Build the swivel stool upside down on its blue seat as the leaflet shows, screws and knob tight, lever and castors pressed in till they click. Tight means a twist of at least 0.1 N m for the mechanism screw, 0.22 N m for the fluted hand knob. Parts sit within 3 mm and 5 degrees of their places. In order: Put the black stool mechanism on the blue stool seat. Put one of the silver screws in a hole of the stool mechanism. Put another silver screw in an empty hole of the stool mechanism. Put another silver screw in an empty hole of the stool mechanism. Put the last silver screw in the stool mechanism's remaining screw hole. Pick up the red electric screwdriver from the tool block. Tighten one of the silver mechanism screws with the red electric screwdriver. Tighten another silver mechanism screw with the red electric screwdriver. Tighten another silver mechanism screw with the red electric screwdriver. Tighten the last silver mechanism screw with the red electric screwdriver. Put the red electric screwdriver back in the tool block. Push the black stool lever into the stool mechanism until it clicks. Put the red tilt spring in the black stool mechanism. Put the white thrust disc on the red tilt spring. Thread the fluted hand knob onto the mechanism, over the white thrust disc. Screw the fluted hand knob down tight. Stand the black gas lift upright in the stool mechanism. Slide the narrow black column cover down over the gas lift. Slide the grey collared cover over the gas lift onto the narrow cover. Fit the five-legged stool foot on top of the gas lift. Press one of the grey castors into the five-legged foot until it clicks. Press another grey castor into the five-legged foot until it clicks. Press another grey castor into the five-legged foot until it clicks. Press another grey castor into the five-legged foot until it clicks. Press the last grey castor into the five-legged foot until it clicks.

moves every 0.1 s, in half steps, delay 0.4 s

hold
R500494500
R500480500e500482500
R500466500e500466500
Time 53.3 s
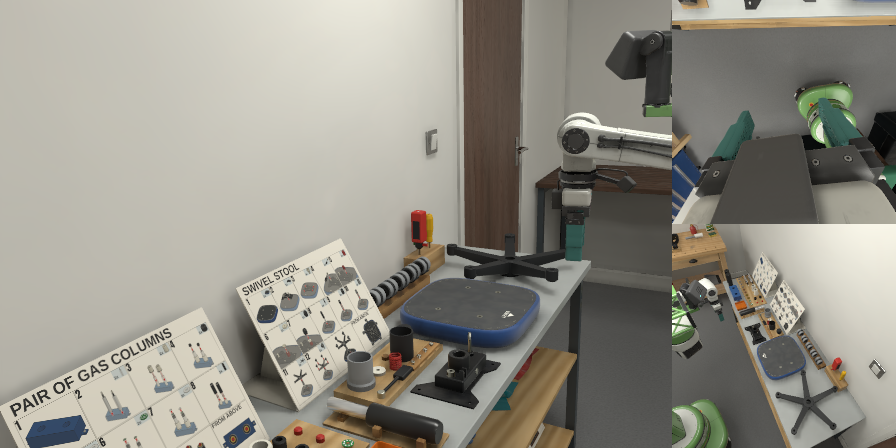C515 R614601541500600500539500592094e686555501

R500464500e500460500
R500474500e500472500
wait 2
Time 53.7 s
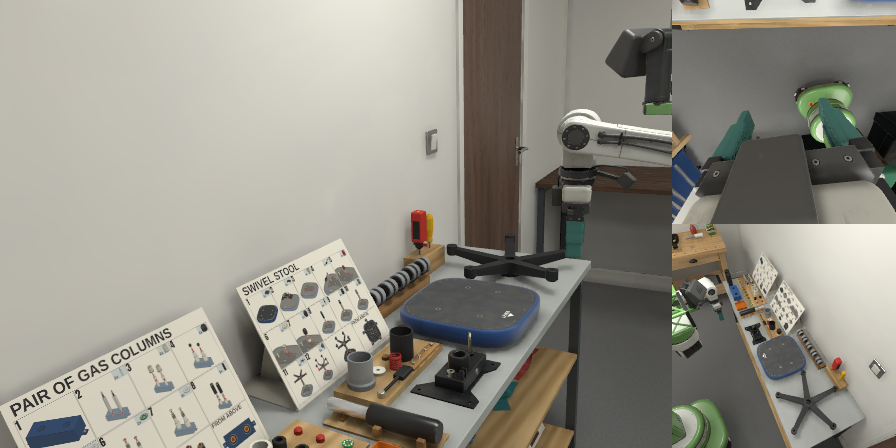C515 R614597541500600500539500592094e685551501

hold
hold
hold
B500501500
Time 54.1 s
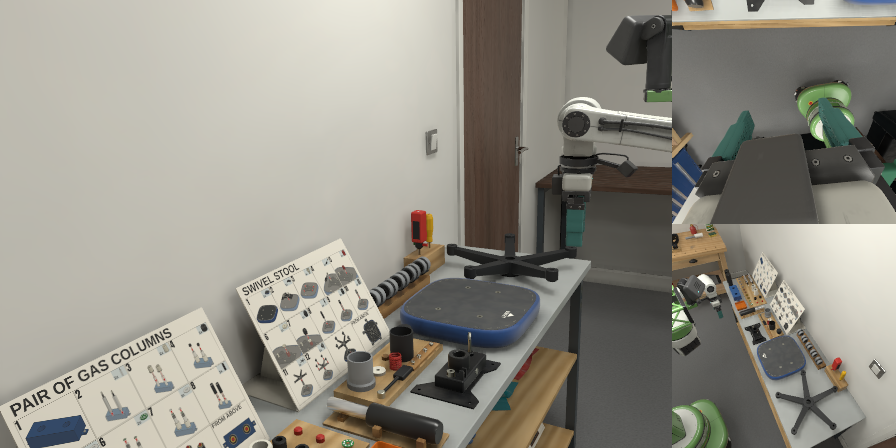C515 R614594541500600500539500592094e686547501

B501507497
B502516493
B503525490
B505533486
R500500500 B506540483
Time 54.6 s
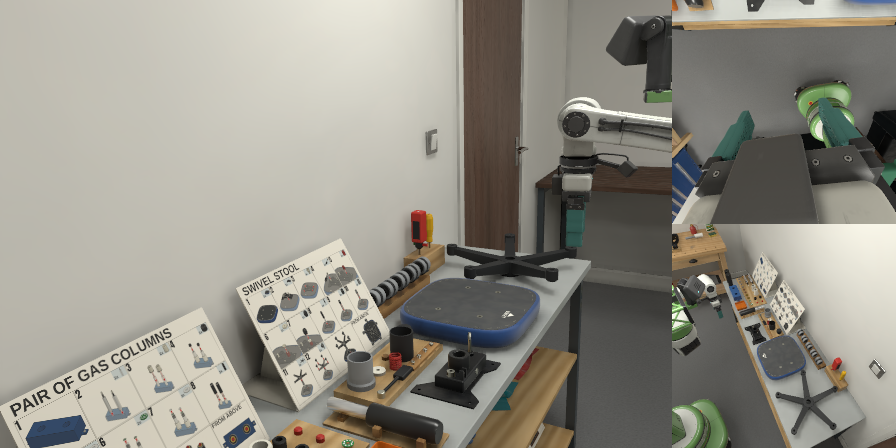C515 R614594541500600500539500592094e685547500

B506545481
B507548479
B507549479
B507548480
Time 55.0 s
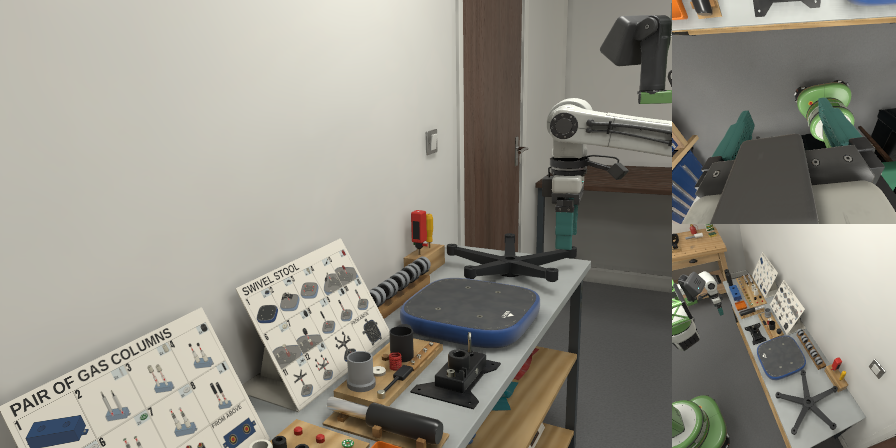C515 R605594535500600500543500590094e675547492

B506546481
B505540483
B505533486
B504525489
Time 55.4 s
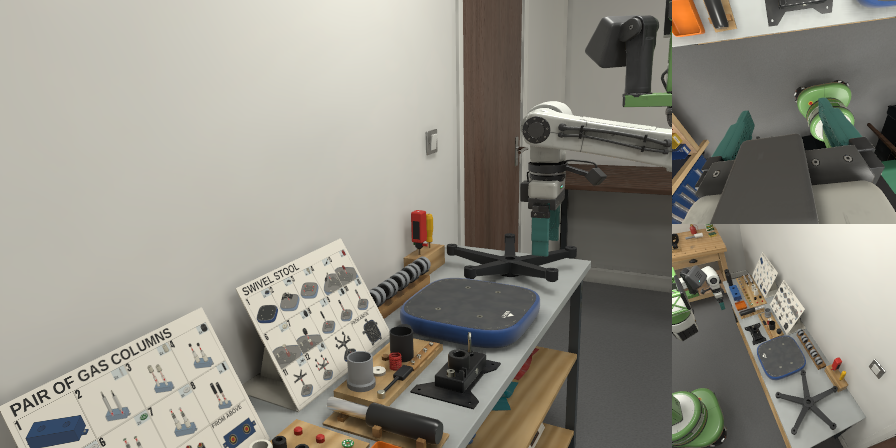C515 R593594528500600500549500587094e660547481

B502515493
hold
hold
hold
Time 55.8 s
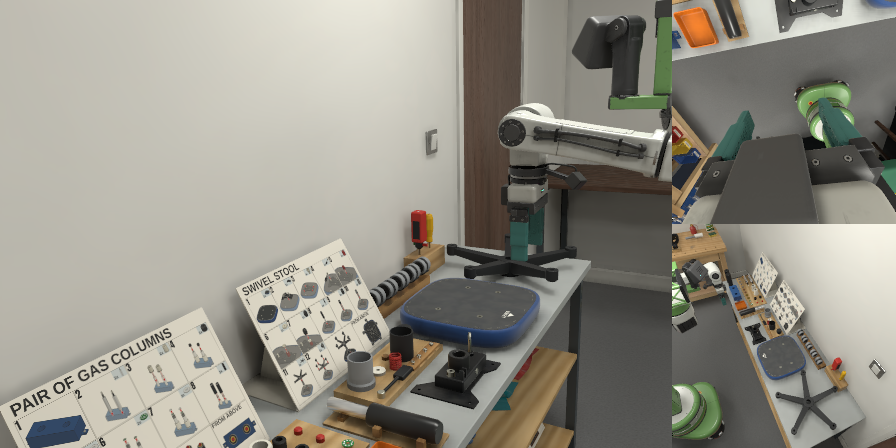C515 R584594523500600500553500585094e648547473

hold
hold
hold
hold
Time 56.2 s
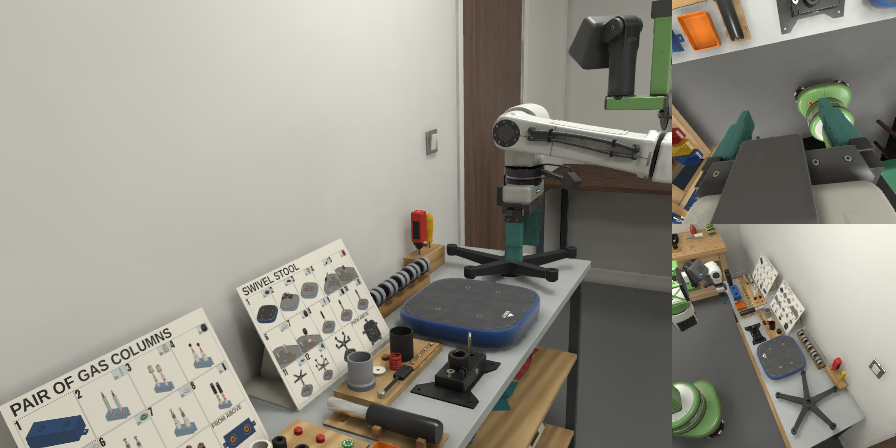C515 R583594523500600500553500585094e647547473

R497498503
R494498508501500502500
R490498513
R486498517501500504500
R481496521502498506500e479512510
R478496527502498506500e478520511
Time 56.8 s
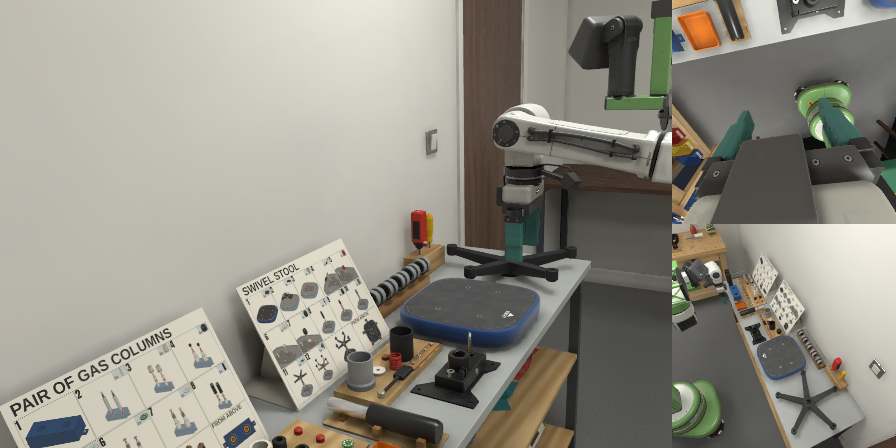C515 R583594524500600500553500585094e647547473

R478496532502498506500e475522514
R473494536504498507500e469514516
R471494543505498509500e466518519
R468492549505498509500e461520523
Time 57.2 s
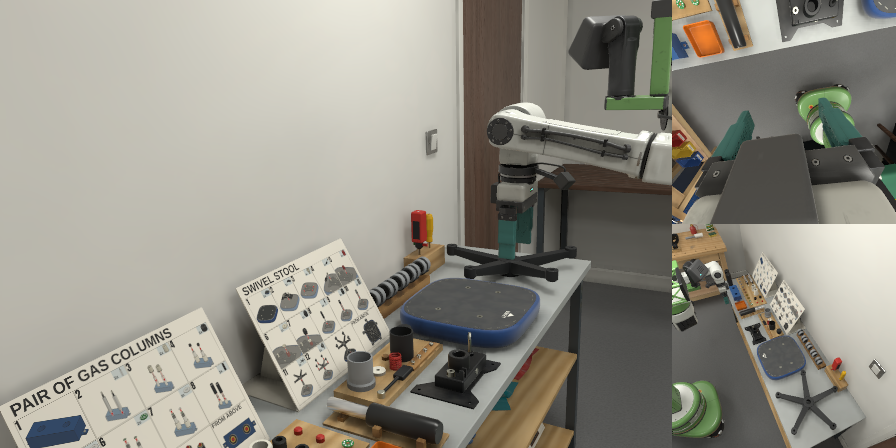C515 R580593527497600502552500585094e643550475

R466490553506496510500e461522525
R466492558508496509500e460528530
R465490564509496511500e456530535
R465490570509494511500e453534540
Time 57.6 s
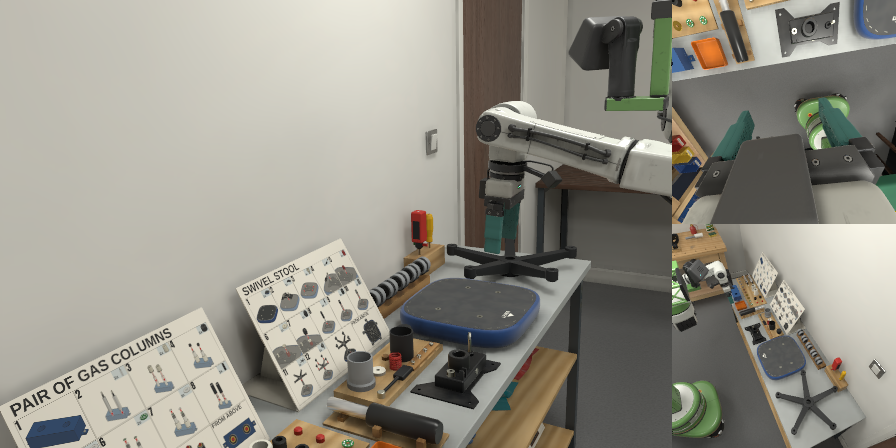C515 R574592536492600504551500586094e636554479

R466490574511494509500e451534545
R469488580513494510500e454530545
R471488586515492508500e454534550
R472488590517490507500e455538558
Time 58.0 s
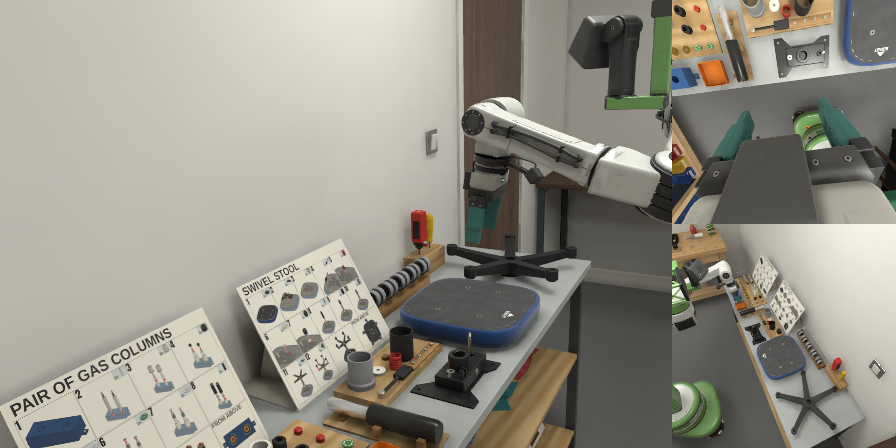C515 R567590548485598510548499588094e627560486

R475488593518490506500e456540562
R479488595518490506500e458540568
R483492599520488504500e462544572
R488492603520486501500e466544577
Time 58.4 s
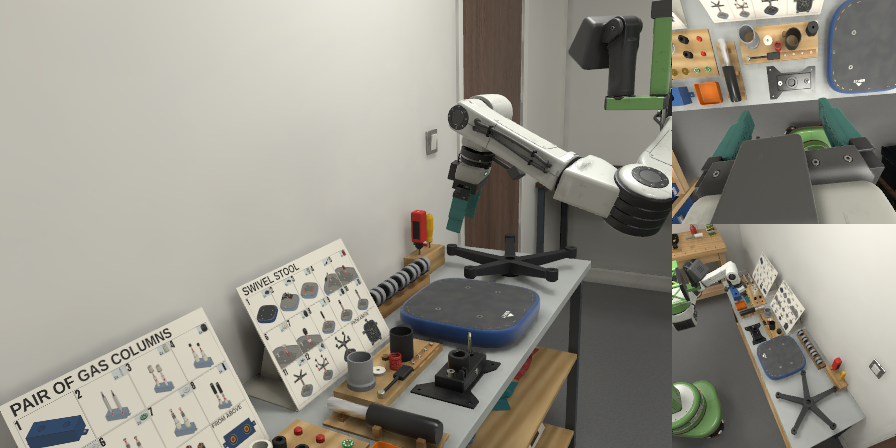C515 R560588566478596518544493590094e617567497

R492494604523486499500e470544581
R498496605523486496500e475546585
R504500605523484493500e481546588
R510504607522482492500e488546590
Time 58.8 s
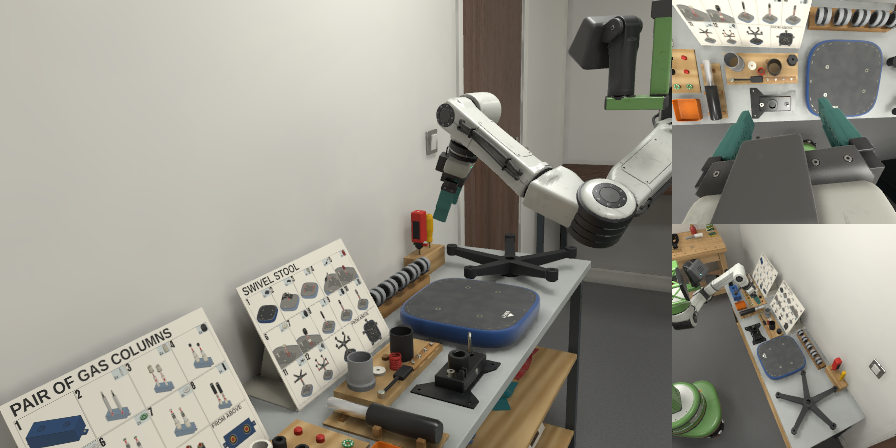C515 R556586586474592529536482591094e608575512

R515508606521482487500e495548592
R522514605521482485500e502548594
R526520604521480482500e512550593
R532526602520480480500e519550592
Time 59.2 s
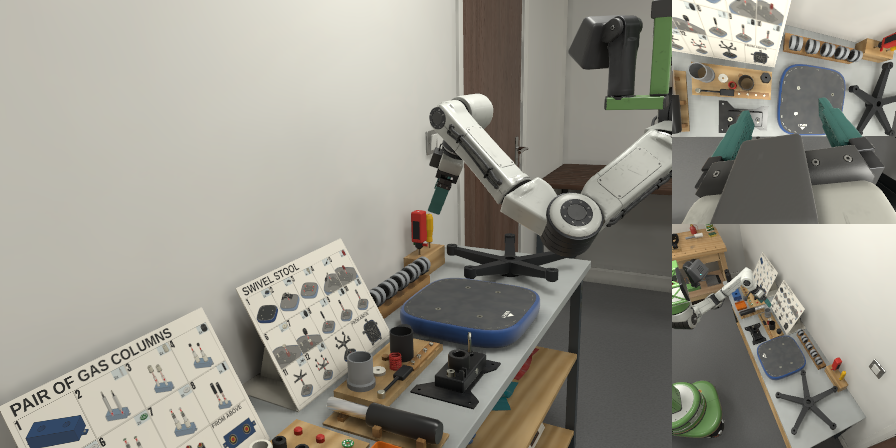C515 R556585609474588540525466591094e604585530

R534534598516478478500e527550590
R532542589511476480500e537550589
R524554580508474485500e549552584
R508572564503470492500e561554574
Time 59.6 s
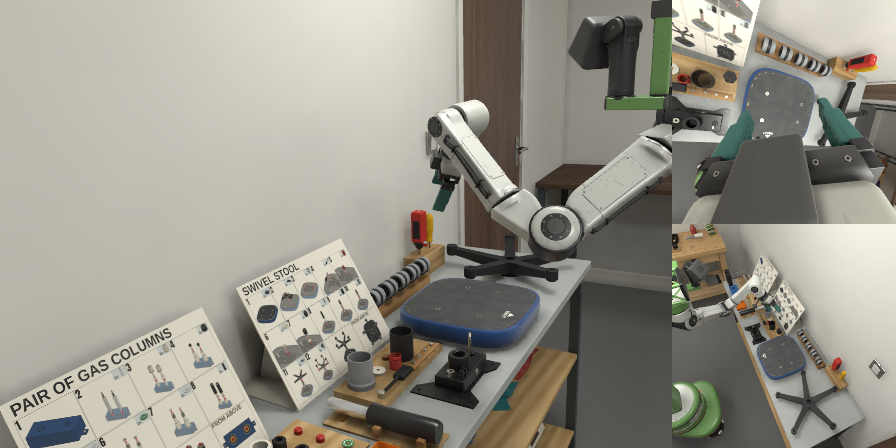C515 R561589631478584550507450587094e606595550

R489584539496466501500e565554560
R471588509487466509500e566548546
R459588483480470517500e563542533
R456584464474472519500e559536523
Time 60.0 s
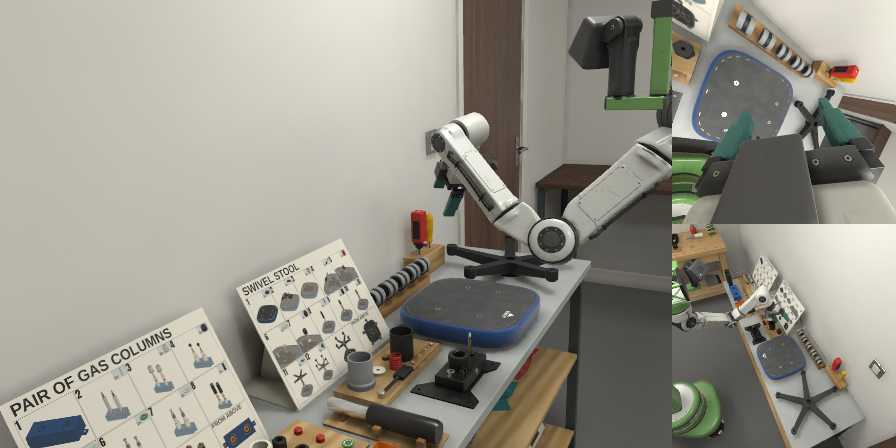C515 R566599649480583552484445582094e616606568

R457580450470474520500e554532520
R463574442464476520500e550526518
R470564441462478520500e545522519
R481550448460478521500e541516523
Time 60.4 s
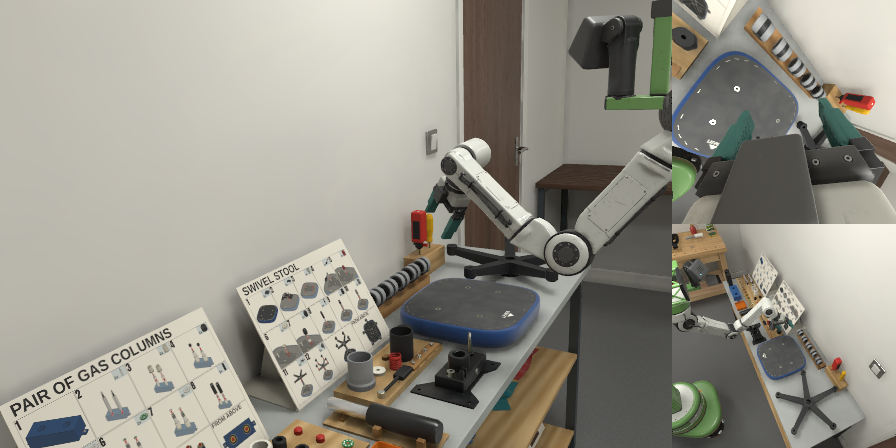C515 R560618650464586538469451582094e629615576

R491536462460476521500e535510528
R501516480462476520500e527504537
R507494499469476522500e522496547
R513472518476474524500e517490554
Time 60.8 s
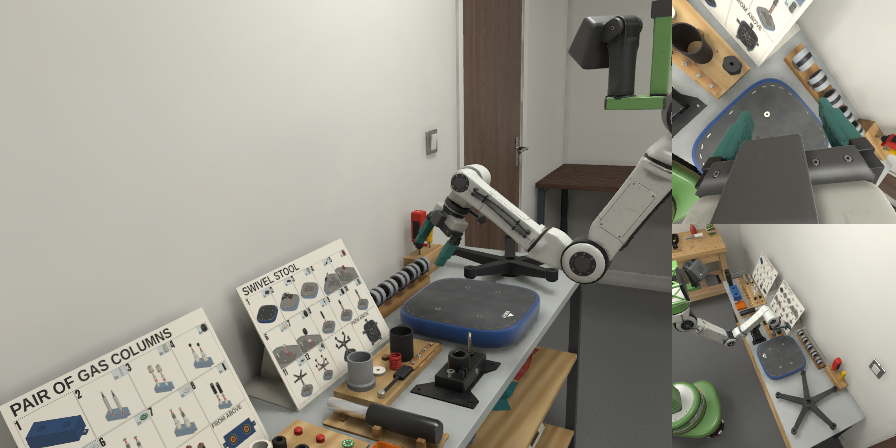C515 R553633639449585509460467586094e638619580

R516452531487470525500e514482562
R516438537498466525500e513478568
R514428541511464525500e512472572
R516428539523460520500e513466576
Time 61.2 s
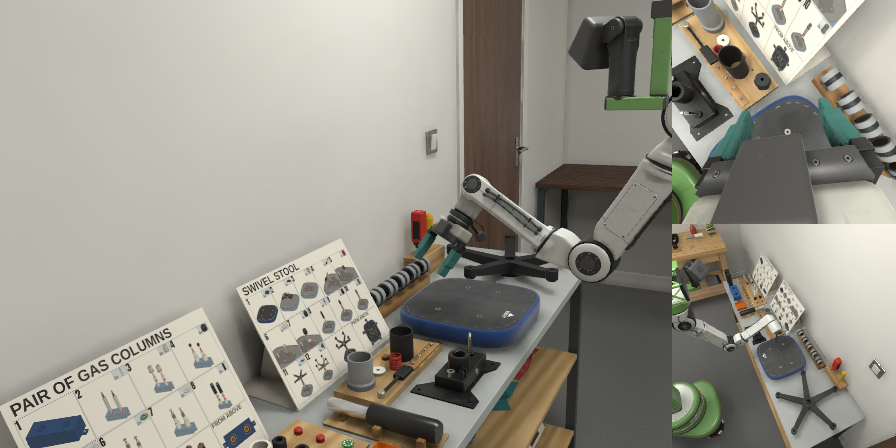C515 R554636636438576479449481584094e644619589

R518430540533456514500e515460579
R523440539541456507500e520456581
R527450537541456502500e524454577
R533462535540458497500e527452572
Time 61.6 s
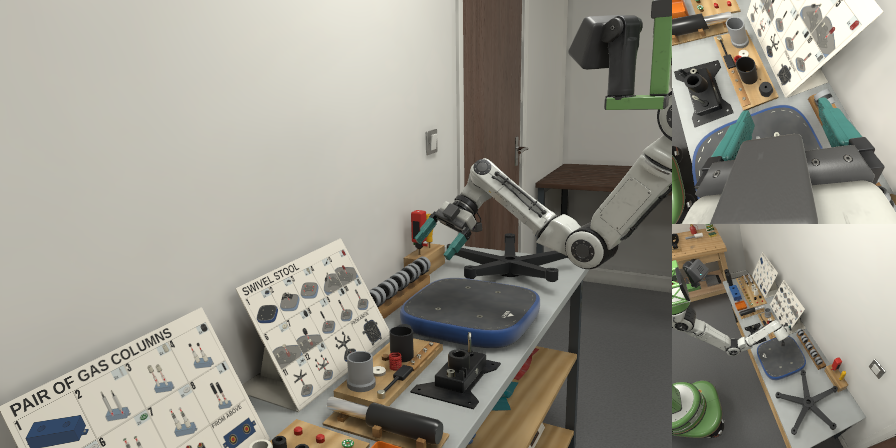C515 R557623644433565464433470568094e646613604

R538472535539462493500e531452566
R540480534536466490500e534452561
R539484533532470485500e534450558
R535490528527478482500e532450552
